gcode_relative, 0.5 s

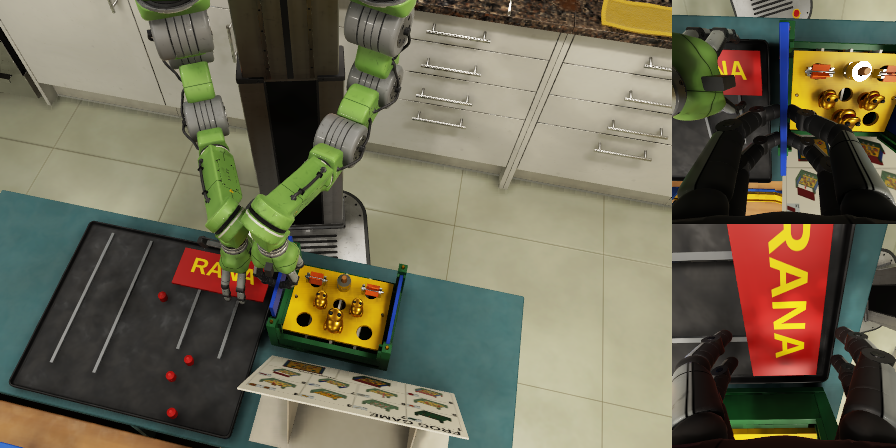R 397 -125 47, 0 -1 -100, -97 26 0, 116, tips 18 -67 147, 18 66 147, -18 66 147, -18 -66 147. L 472 -26 183, -4 1 -100, 26 97 0, 1, tips 19 8 146, 18 -9 146, -18 -8 146, -18 9 146. Base. Camera 1045 76 1363, -51 2 -86, 4 100 0

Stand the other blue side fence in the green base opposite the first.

T1 G91 G1 X6.8 Y-1.2 Z-12.6 A0.0 B0.0 C0.0 S116.4
T2 G91 G1 X-0.8 Y1.5 Z-1.7 A-1.0 B0.2 C-1.0 S0.0
